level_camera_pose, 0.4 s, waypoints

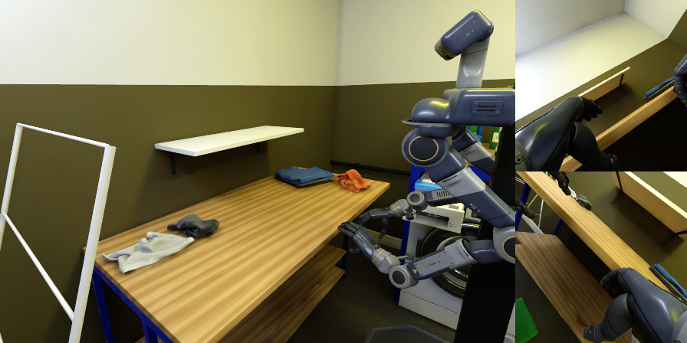R 490 613 1103, -28 95 11, -89 -30 34, 80, tips 15 -1 124, 21 94 126, 4 94 126, -13 95 121, -28 96 107. L 335 543 929, -44 44 78, 22 90 -38, 80, tips 15 0 124, 21 -94 125, 4 -95 125, -13 -94 122, -28 -95 107. Base. Camera 1354, -1 28 96, 100 3 0
R623653526472595511411470534080t500500500i500500500m500500500r500500500l500500500 L584636482456544578522590462080t500500500i500500500m500500500r500500500l500500500 B500500500

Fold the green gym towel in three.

R623655526480598507409479535080 Lm500500499l500501500
